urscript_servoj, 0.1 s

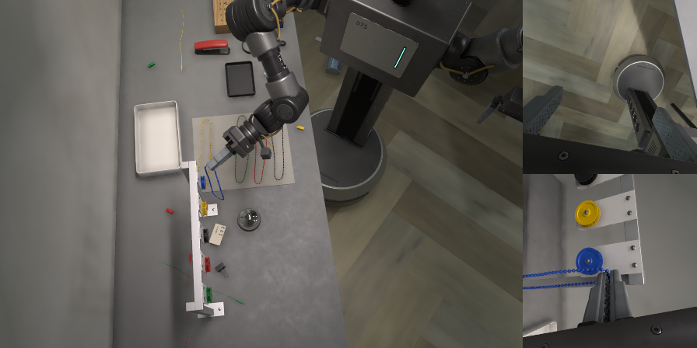R joints 123 5 -135 102 -78 -44 123, 702 -214 392, 90 -34 -26, 24 -9 97, 3. L joints 8 147 24 118 -79 64 134, 300 386 549, 0 0 -100, 0 -100 0, 110. Torso joints 774. Base. Camera 987 115 1412, -30 -18 -93, -52 85 0
servoj([2.1411, 0.0792, -2.3511, 1.7863, -1.3699, -0.7679, 2.1474]) # right
rq_move(248) # right
servoj([0.1445, 2.5605, 0.4249, 2.0680, -1.3854, 1.1112, 2.3391]) # left
rq_move(0) # left
set_torso([0.774])
set_base([0.000, 0.000, 0.0000])

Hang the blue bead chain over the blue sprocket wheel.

servoj([2.1384, 0.0844, -2.3518, 1.7762, -1.3577, -0.7708, 2.1297]) # right
rq_move(255) # right
set_base([0.000, 0.000, -0.0001])
